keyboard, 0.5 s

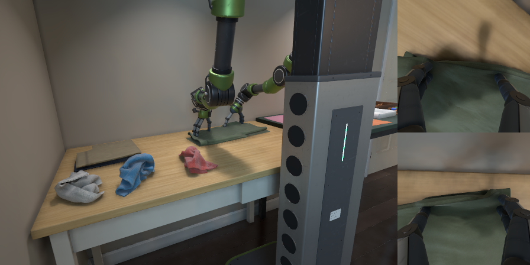R 220 343 1468, -12 95 28, 86 -4 50, 125, tips 0 -72 145, 12 70 146, -12 70 147. L 7 343 1289, -15 98 9, 62 3 78, 117, tips 0 68 146, 12 -65 147, -12 -66 147. Base. Camera 1184, -1 26 97, 100 5 0

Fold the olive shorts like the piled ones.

R> x3 thumb 0 1 0 middle 0 0 -1 L> s1 x13 thumb 0 0 -2 index 0 1 -1 middle 0 0 -1
